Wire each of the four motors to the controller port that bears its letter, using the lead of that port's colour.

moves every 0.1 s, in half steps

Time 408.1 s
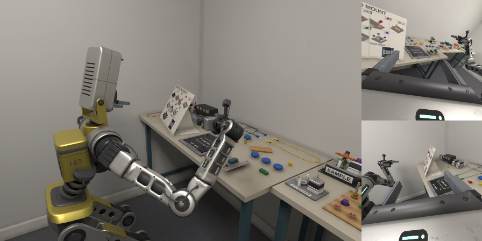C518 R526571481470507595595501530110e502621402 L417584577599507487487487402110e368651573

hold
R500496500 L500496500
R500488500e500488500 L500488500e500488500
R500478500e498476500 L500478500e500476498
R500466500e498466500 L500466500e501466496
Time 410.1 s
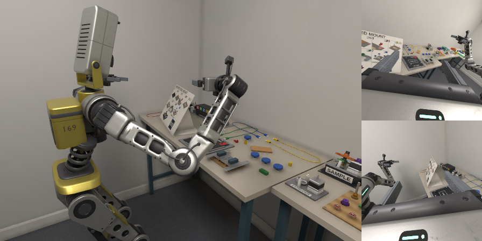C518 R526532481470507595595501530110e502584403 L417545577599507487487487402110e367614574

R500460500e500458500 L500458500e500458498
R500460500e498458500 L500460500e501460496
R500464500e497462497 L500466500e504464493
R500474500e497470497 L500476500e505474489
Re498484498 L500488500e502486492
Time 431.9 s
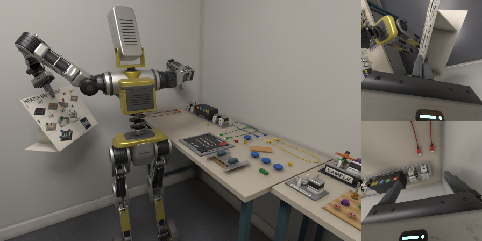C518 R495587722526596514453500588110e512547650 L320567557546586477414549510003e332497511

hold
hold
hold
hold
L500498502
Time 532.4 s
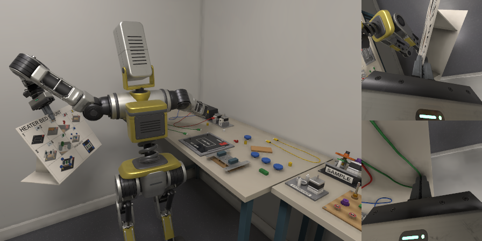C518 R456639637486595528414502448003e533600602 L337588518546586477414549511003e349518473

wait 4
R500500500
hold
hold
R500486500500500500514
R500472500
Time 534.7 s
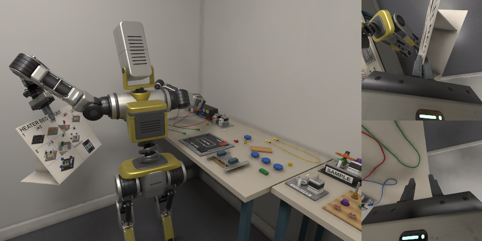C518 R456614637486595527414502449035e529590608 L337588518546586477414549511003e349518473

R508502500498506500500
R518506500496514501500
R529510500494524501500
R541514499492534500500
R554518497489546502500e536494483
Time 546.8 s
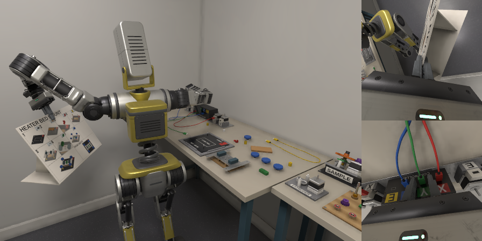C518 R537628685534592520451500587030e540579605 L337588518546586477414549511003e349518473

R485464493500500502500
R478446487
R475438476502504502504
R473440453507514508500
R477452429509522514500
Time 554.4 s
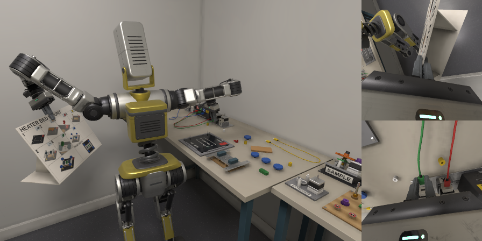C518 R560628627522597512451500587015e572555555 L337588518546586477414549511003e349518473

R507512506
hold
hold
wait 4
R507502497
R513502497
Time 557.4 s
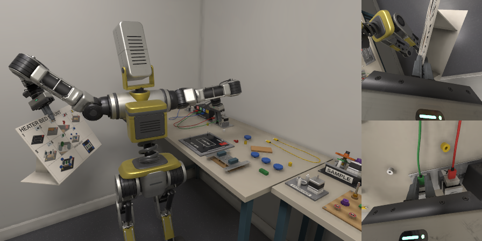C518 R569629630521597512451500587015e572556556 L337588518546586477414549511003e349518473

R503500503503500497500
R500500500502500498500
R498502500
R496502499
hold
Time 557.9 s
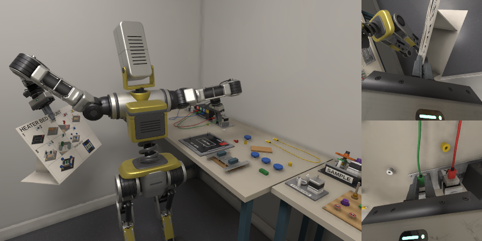C518 R569629630523596513452499588015e572555555 L337588518546586477414549511003e349518473

hold
R496500499498498502515
hold
hold
hold
R498494498
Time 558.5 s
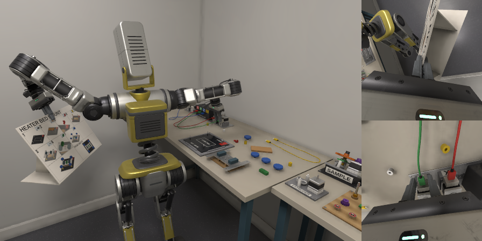C518 R568629630522597512451500587030e572555556 L337588518546586477414549511003e349518473

R495482497
R489464494
R482448488
R489436485502504500500e504498474
R506430483506510499500e503496468
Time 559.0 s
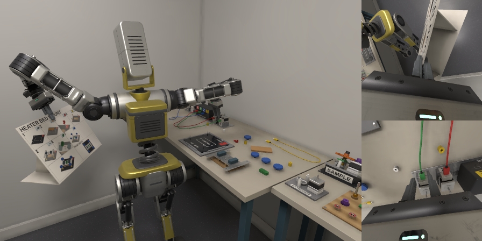C518 R565618627522597513452499588030e573554552 L337588518546586477414549511003e349518473

R534438483511518498492
R569458482513524497500
R579476487513522497500
R568488490511518498500
R542494495507512497500
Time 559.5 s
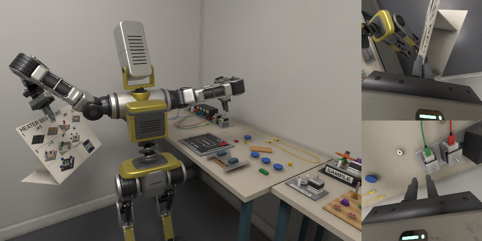C518 R580608623527594519468490594022e572551541 L337588518546586477414549511003e349518473

R519498498
hold
R500500500
hold
B497500499
B489500496
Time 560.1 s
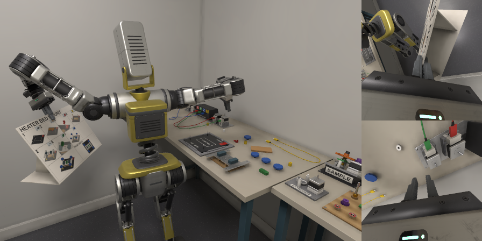C518 R583607623528594519470490595022e572551540 L337588518546586477414549511003e349518473

B477500491
B465500486
B455501483
B447501480
R500498498 L500498500 B440501478
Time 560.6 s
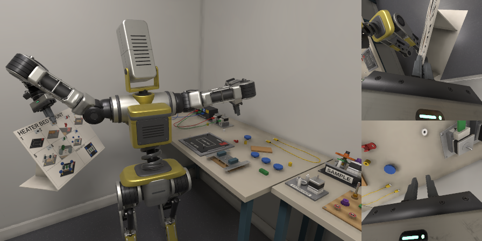C518 R595607598529594517475490596022e581551516 L345588506545586474414549515003e354518461

B436501476
R502500498 B434502475
B435502475
B437501476
B443501478
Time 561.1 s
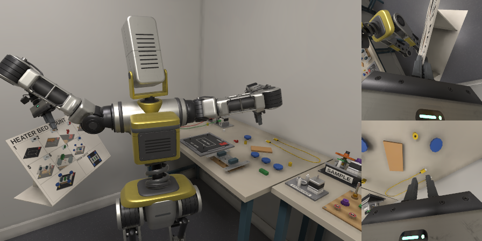C518 R616607551531594515484490598022e593551472 L357588483542586471416549523003e362518437

B450501481
R497500503 L498500500 B460501484
B470500488
B482500493
hold
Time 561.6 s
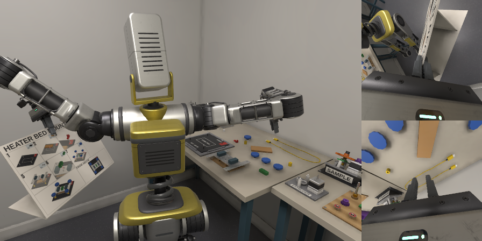C518 R625607524531594514489489599022e599551446 L363588469541586469417549528003e366518424

hold
hold
hold
hold
hold
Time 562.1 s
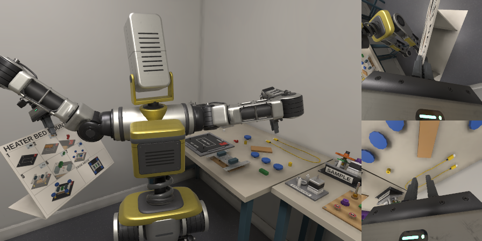C518 R625607525532594513489490599022e599551446 L363588470541586468417549527003e366518424

R504500499500502500500
R521502486500508500500
R542502475500516502500
R566502459500524502500
R583504451498530502500
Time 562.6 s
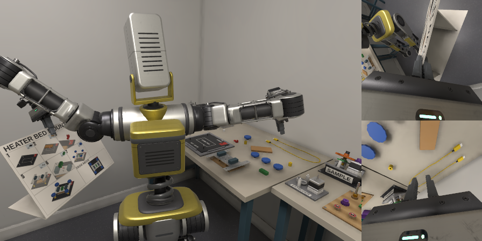C518 R633608520532594509500490599022e598550445 L363588470541586468417549527003e366518424

R592504446498532500500
R592506444498532500500e503506505
R590510444496532499500e506512511
R588516446492532500500
R578532452490532500500
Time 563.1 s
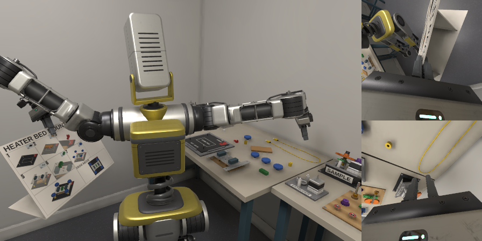C518 R657610505532595496530494595022e599552447 L363588470541586468417549527003e366518424

R567550457488530499500
R543558471490520500500
R521558486494510499500
R507546495
R502532498
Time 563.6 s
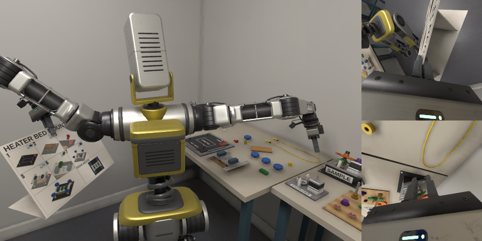C518 R668624498531594484545500589022e601556456 L363588470541586468417549527003e366518424

R500516500
hold
hold
hold
hold
R503518507500494500500
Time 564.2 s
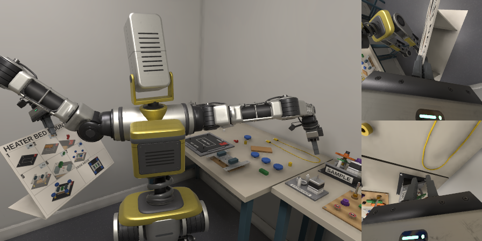C518 R668626498531594485545500590022e601556456 L363588470541586468417549527003e366518424

R506538511500490500500
R505548513500490500500
R504546509500492500500
R503538505500494500500
R502530502500496500500
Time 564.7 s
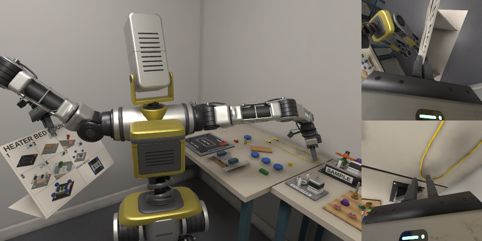C518 R669636500532594487537500593022e602560461 L363588470541586468417549527003e366518424

R502520502
R500510502
R500504500
hold
hold
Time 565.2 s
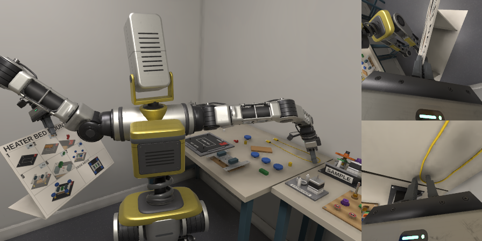C518 R669639500532594487537500593022e602560462 L363588470541586468417549527003e366518424

R500500500500500500478
hold
hold
hold
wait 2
R499486504
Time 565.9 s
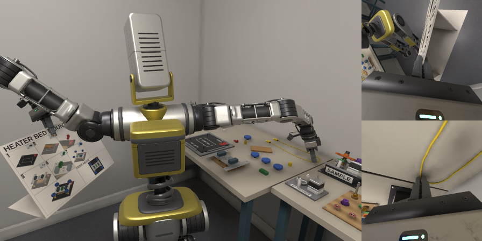C518 R669639500532594487537500593003e602560462 L363588470541586468417549527003e366518424

R496472507e499498487
R493454515502500500500
R491442523
R487430530504498499500
R483420539508498500500
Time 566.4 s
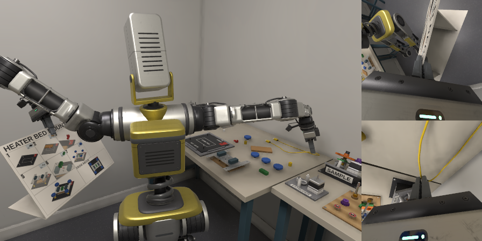C518 R667626505533594489536498593003e602558459 L363588470541586468417549527003e366518424

R481414551512498501500
R478412561516498501500e500500502
R477414569520498502500
R474414574522498501500
R473416576524496501500
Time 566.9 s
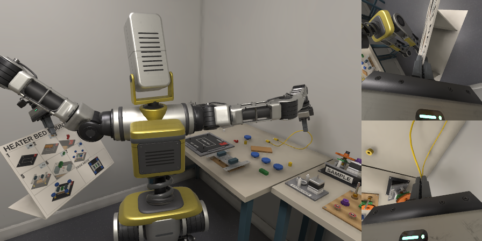C518 R661602522532595505535484592003e602557460 L363588470541586468417549527003e366518424

R471416576526494502500
R469416575529494500500
R469416577531496499500
R467416577533496497500
R465414574534494495500e500512529
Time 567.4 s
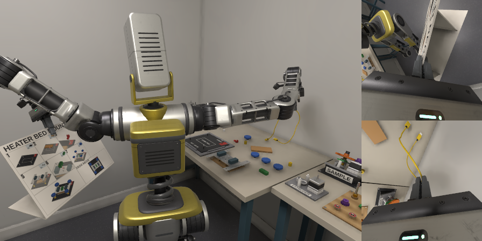C518 R653579542531590531531459586003e602558467 L363588470541586468417549527003e366518424

R462410570536494494500e500518529
R461408565538494496500e497514524
R459404558540494496500e497512522
R454402549539494498500
R450400542537496500500
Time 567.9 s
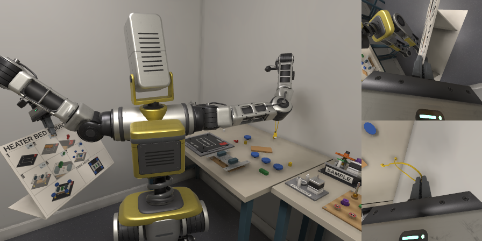C518 R642554558532572562524431568003e601562475 L363588470541586468417549527003e366518424

R443404535534498501500
R428418531530500503500
R414434530525502508500
R401456530520502511500
R396470526515504514500
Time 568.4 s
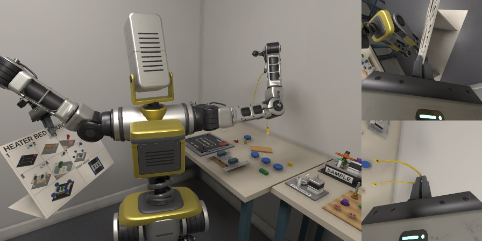C518 R621534567530555578528417548003e599564485 L363588470541586468417549527003e366518424

R391484521509506514500
R389492521507506516500
R388498516504506517500
R390498509504506519500
R389500502504506519500e475490542
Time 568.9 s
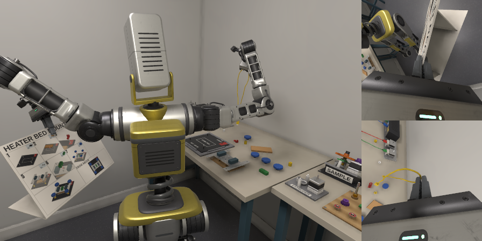C518 R591531571526554580543419540003e593566499 L363588470541586468417549527003e366518424

R388502498504508519500e481482529
R387502492504508521500e482476525
R386502489503506523500e480472526
R388502486503506523500e478468526
R389502484501506523500e476462525
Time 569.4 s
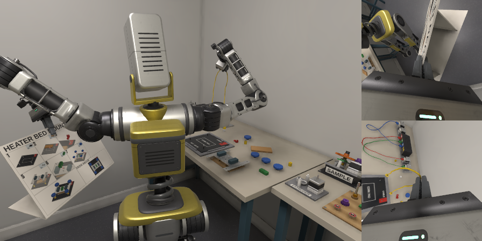C518 R560532569521555581560428534003e587559507 L363588470541586468417549527003e366518424

R398502482502506521500e474460523
R408502482502504519500e475462519
R424504483502504517500e479466514
R437502486501504515500e483472511
R453502490500502510500e484476509
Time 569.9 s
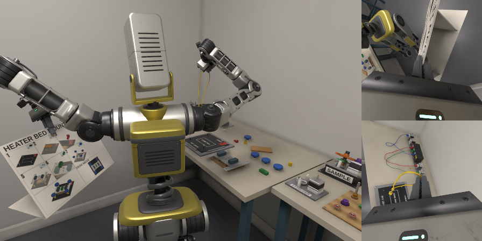C518 R537532565516557581573438530003e581549512 L363588470541586468417549527003e366518424

R469500493500502508500e489484506
R484500497
hold
hold
hold
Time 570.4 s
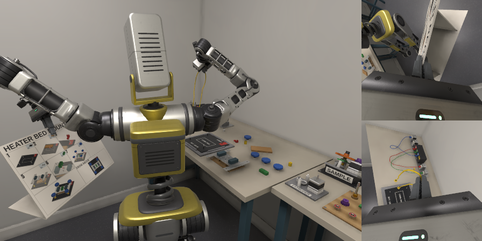C518 R533532564514558580575441529003e580547512 L363588470541586468417549527003e366518424

hold
B503500501
B509500503
B518500506
B528500510
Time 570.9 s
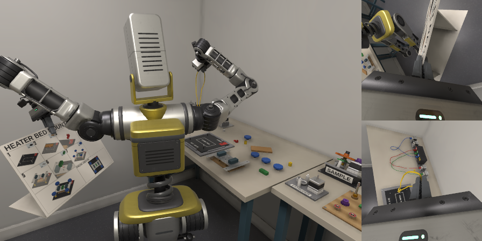C518 R531532568514557581575441530003e578547517 L362588472541586469417549527003e365518426

B538501514
B546501516
B552501518
B558501521
B563501523
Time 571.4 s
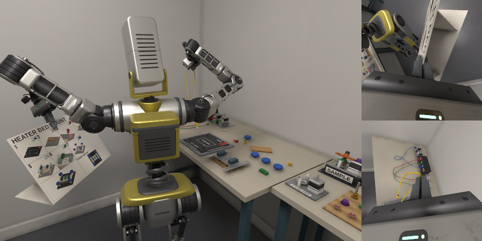C518 R517532595509558581573441534003e567547548 L354588490543586471416549521003e360518444

R498500502 B567501524
B569502525
B570502525
B569502525
B567501524
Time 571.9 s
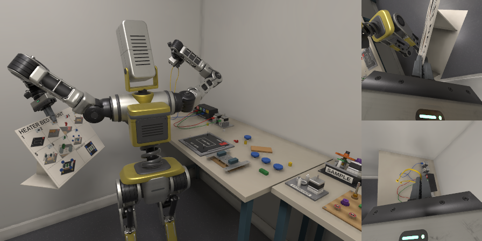C518 R492532635501558582569441541003e547547592 L341588514545586476414549513003e351518469

L500498498 B563501523
B559501521
B553501519
L500498500 B546501517
B538501514
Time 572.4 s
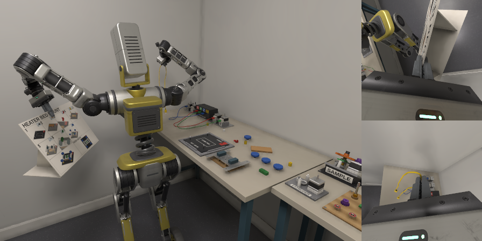C518 R470533665495558581566441546003e528547626 L328588533547586479413549507003e342518489

B530500510
B521500507
B511500504
hold
hold
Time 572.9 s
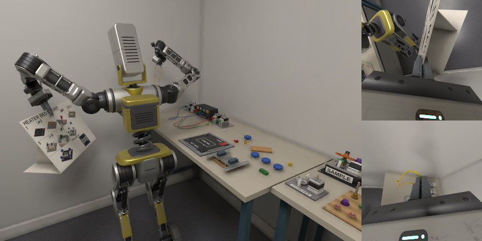C518 R462532674493558581565441548003e521547637 L323588539548586480413549505003e338518495

R502500498
hold
hold
hold
hold
